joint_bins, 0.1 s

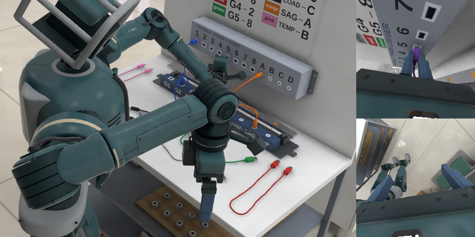R joints 7 123 20 109 -49 102 -153, 311 -367 412, 0 0 -100, 0 -100 0, 110. L joints 92 60 -128 87 10 -99 -143, 498 602 190, 25 97 0, 1 0 -100, 13. Torso joints 486. Base. Camera 171 -1109 1090, 9 82 -56, 100 -5 8

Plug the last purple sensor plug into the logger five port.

128 129 129 127 129 129 128 255 128 128 130 127 127 129 126 0 126 128 128 128
